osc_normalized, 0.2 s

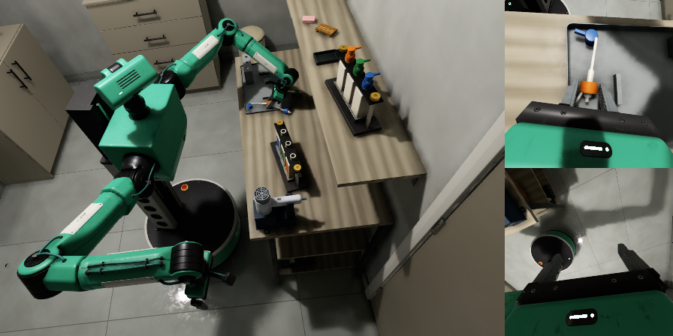R 403 -564 331, 0 0 -100, 0 -100 0, 110. L 471 460 22, -54 -1 -84, -2 100 0, 39. Base. Camera 650 -773 1250, -15 55 -82, 99 11 -10

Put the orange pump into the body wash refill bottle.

[0.000, 0.000, 0.000, 0.000, 0.000, 0.000, -1.00, -0.002, 0.002, -0.001, 0.000, 0.000, 0.000, 0.40, 0.000, 0.000, 0.000]
